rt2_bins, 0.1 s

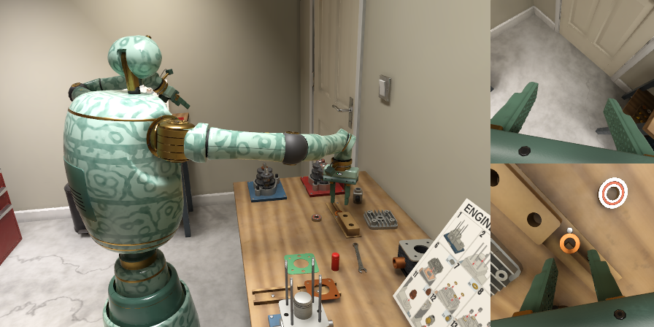R 594 -398 57, -6 -3 -100, -41 91 0, 37. L 483 413 306, 70 -3 -72, -4 -100 -1, 79. Base. Camera -406 -1128 691, 58 72 -37, 76 -64 -6

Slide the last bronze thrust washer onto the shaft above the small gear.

0 128 128 127 128 128 128 170 128 128 128 128 128 128 73 128 128 128
